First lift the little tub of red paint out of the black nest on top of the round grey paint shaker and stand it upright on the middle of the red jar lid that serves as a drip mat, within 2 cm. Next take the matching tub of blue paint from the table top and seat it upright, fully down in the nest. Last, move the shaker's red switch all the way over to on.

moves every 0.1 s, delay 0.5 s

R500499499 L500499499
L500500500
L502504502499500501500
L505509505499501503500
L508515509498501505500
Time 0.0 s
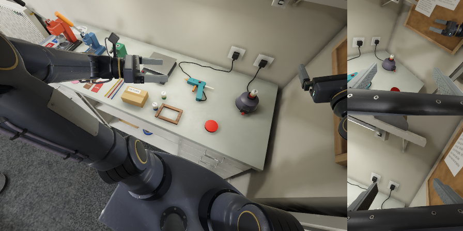C562 R606577330527518595589458482110e577535204 L493598345597519513519470407110e438532282

L512521514497501508500
L517526517496501510500
L521531520497501511500
L525535522498501512500
L530539525498501513500
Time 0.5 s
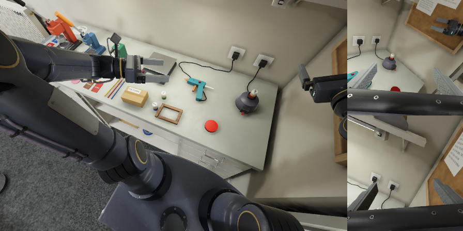C562 R606577330527518595589458483110e577535204 L494600346597521512519469407110e437532284

L536540526499500514500
L542541526501499514500e509519545
L548539525503499513500e513522546
L553537524505498512500e520524546
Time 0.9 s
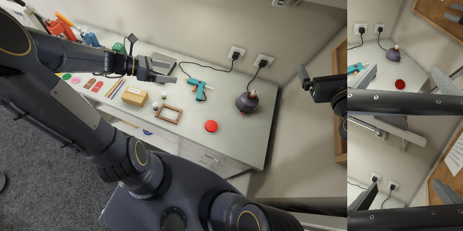C562 R606577330527518595589458483110e577535204 L502613355593536509522467408110e436536298

L558534521506497510500e526526544
L562530517507496508500e531528541
L566527513508494506500e536530538
L567523508508493504500e540531534
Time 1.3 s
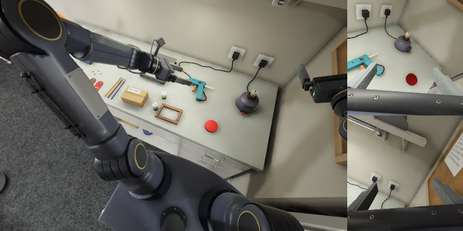C562 R606577330527518595589458483110e576535204 L518631366584554508527471408110e440544318

L564518503508492503500e541531528
L563515498508492501500e542533524
L559512494507491499500
L554510491506491498500
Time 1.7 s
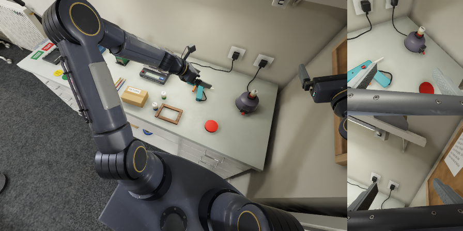C562 R606577330527518595589458483110e576535203 L544645374575564516534484407110e453556335

L546508488505491498500
L538506487504492498500
L532505487504493497500
L525504488503494497500e525522502
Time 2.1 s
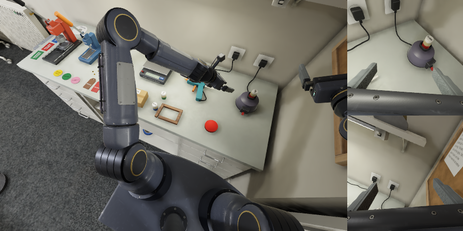C562 R606577330527518595589458483110e576535203 L571653375571563531544495410110e471569345

L518504489502494498500e520518501
L512502492502496499500e515512499
L507501494501498499500
L503500497
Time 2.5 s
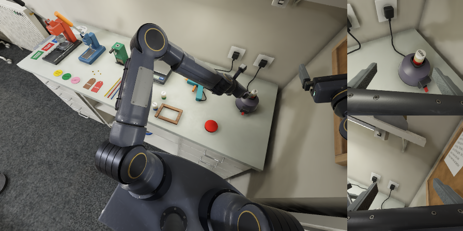C562 R606577330527518595589458483110e576535203 L588657371568560542554499416110e483578347

hold
hold
hold
hold
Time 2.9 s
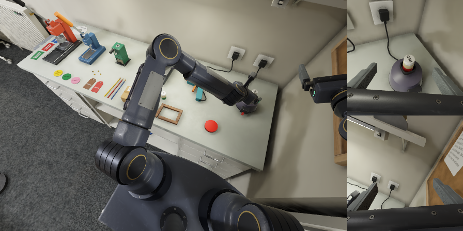C562 R606577330527518595589458483110e576535203 L597659366566556550561500420110e492585347

L498498500
L498498499
L498498499
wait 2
L503503502500499500460
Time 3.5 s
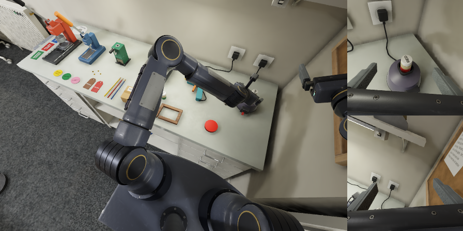C562 R606577330527518595589458483110e576535203 L598659366566556550561500421110e493585347

L507507504500499500460
L514513508500500500460
L518515511
L518515511500500500460
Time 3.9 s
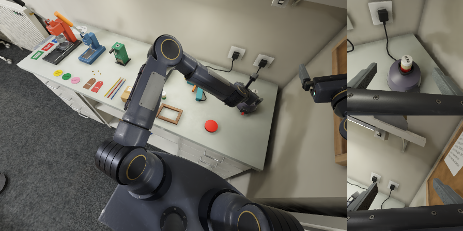C562 R606577330527518595589458483110e576535203 L597658366566556550561500421110e493585347

L515513510500500500460
L509508508500500500465
L505504504
L502501501
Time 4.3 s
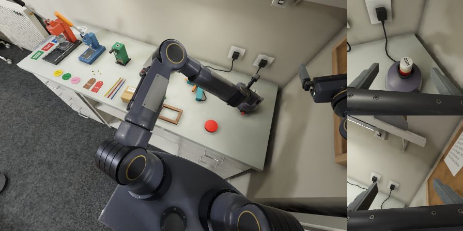C562 R606577330527518595589458483110e576535203 L602663369565556551561500421096e496588347

hold
hold
L499499499500500499487
hold
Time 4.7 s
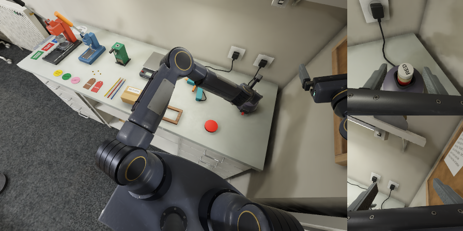C562 R606577330527518595589458483110e576535203 L608668373565556551561500421059e502595346

hold
hold
L499499500500500500497
L499496500
